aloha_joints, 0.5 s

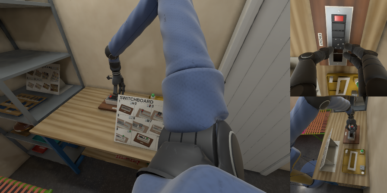R joints -34 138 -1 103 -38 28 -154, 691 -608 117, 0 1 -100, 28 -96 -1, 30, tips 0 -27 176, 15 25 178, -15 25 178. Torso joints 636. Head -58 36. Camera 104 -82 647, 43 -68 -59, -84 -54 0
[-0.591, 2.405, -0.010, 1.805, -0.669, 0.486, -2.690, 0.19, 0.000, -0.027, 0.176, 0.015, 0.025, 0.178, -0.015, 0.025, 0.178, 0.636, -1.004, 0.625]

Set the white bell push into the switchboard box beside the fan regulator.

[-0.331, 2.241, -0.119, 2.001, -0.839, 0.368, -2.044, 0.20, 0.000, -0.027, 0.177, 0.015, 0.025, 0.178, -0.015, 0.026, 0.178, 0.636, -1.002, 0.625]
